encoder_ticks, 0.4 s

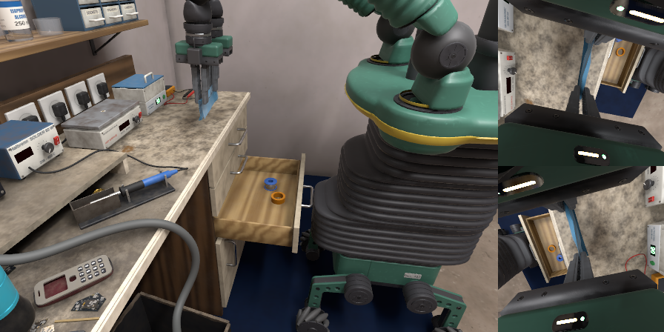R joints -4 52 34 61 -30 72 -53, 598 4 445, 6 0 -100, 100 -2 6, 3. L joints 2 43 19 73 -15 63 -73, 598 114 444, 5 0 -100, -100 2 -5, 9. Torso joints 508. Base. Camera 324 884 713, 16 -84 -52, -98 -18 -2
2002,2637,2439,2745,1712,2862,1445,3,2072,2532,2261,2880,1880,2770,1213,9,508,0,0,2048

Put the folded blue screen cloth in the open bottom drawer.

1994,2658,2436,2713,1710,2875,1437,4,2071,2551,2260,2855,1879,2780,1209,6,508,-61,-15,2031
